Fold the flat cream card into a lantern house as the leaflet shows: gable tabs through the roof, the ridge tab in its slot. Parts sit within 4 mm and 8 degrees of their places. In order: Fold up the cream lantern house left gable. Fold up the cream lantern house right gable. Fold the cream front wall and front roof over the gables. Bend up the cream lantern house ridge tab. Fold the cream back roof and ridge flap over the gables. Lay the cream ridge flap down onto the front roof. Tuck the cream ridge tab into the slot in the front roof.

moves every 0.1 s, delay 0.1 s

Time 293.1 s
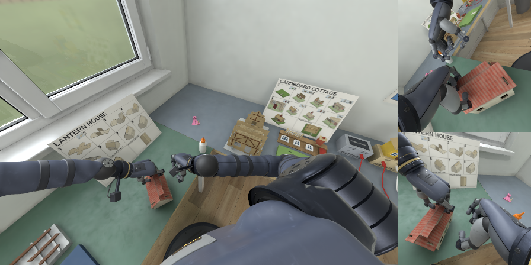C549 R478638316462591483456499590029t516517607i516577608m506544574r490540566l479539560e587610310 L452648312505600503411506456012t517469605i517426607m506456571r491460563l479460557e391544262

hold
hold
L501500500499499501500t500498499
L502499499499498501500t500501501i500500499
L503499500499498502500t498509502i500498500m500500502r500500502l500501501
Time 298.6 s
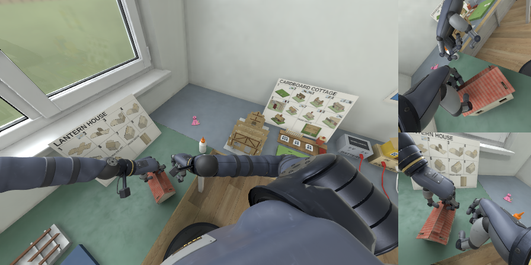C549 R478638316462591483456499590029t516517607i516577608m506544574r490540566l479539560e586611310 L454647316503600502418504443013t517473606i518433606m506457574r490460566l478461560e394542265

L498507498496500507500
L497508498497500504500i499499504
Li499499505
hold
Li499498506
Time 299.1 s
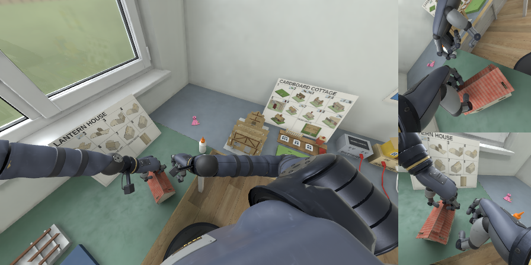C549 R477638316462591483456498590029t516517607i516577608m506544574r490540566l479539560e586611310 L453647316496600498418496442013t517473606i518433605m506457574r490460566l478461560e401535271

R499501500499500500500
R498502499496501501500 L498508498500500499500i499498506
R496503497493502503500 L498507498502500497500i498498506
R494505494488503505500 L499506498503501496500i498497506
R493508493484503506500 L499506499502501496500i498496506
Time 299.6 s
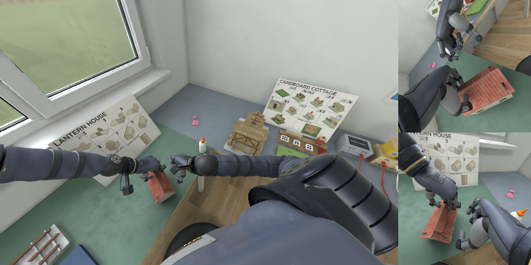C549 R477638315459589478458503591029t516517607i516577608m506544574r490540566l479539560e587611309 L454647316499600500418499442012t517473606i518435607m506457574r490460566l478461560e399536269

R493508493483503507500 L499506499501500497500
R494508493483503508500 L500506500501500498500i498495505
R493509494483504507500 L500506500501500499500
R492509493483504507500 Li499496503
R492509493483503507500 Li499498501
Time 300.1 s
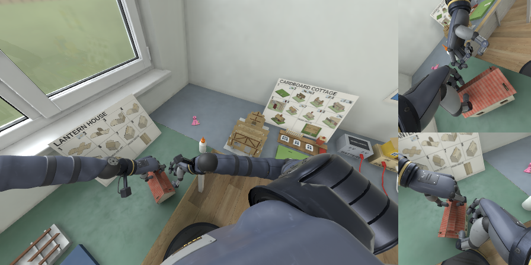C549 R473642310447572456462526589029t516517607i516577608m506544574r490540566l479539560e589612306 L454646317504600504418505443014t517473606i517431611m506457574r490460566l478461560e394541266

R493509494484503507500 Lt500498500i499490502
R493509495485503507500 Lt500496500i499494501m500500499r500500499l501500499
R493508497487503506500 Li500497500m500500498r500500498l501500498
R495505498491502504500e499500501 L500500500m500500497
R496504498494501503500e499499502 Li500501499r500499498
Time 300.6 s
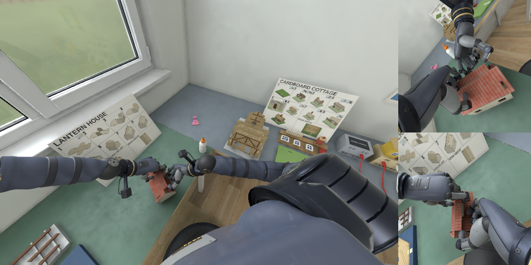C549 R468646306435547440462548579029t516517607i516577608m506544574r490540566l479539560e589613303 L454648316504600503418505443014t517469606i515423613m506457573r490460565l479461558e394542266

Lt500499499i500502499l500499499
R500501500499500500500 Lt500498499m500500499r500499498l500499499
Li500502499m500500498l500499499
R500500500 Lt501500500i501500500l500500499
Lt500501500i500498500
Lm500500501
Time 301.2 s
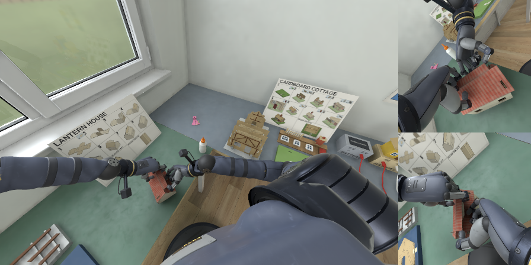C549 R467647306434544439461550577029t516517607i516577608m506544574r490540566l479539560e589613303 L454648316504600503418505443012t518468605i516425612m506456570r490459562l479460556e394542266

R500500499 Li500499500m500500501
Lt500499500i500501500
R500500499 Li500502500m500500499
Lt500498500i500503500
hold
Lt500501500i500498500
hold
Lm500500501
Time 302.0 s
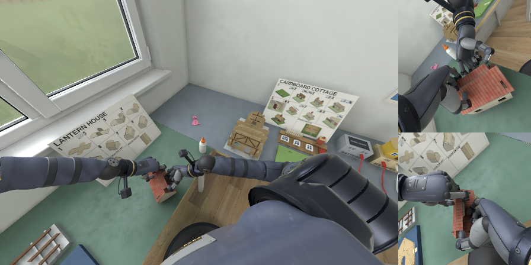C549 R467647305434544439461550578029t516517607i516577608m506544574r490540566l479539560e589613303 L454648316504600503418505443012t518468605i516425612m506456569r490459562l478460556e394542265

Li500500501
Lt500499500i500501500
Lt500498500i500502500m500500499
Li500503499
Li500502499r500500499
Lt500501500i500498500
Lm500500501r500500501
Lr500500501
hold
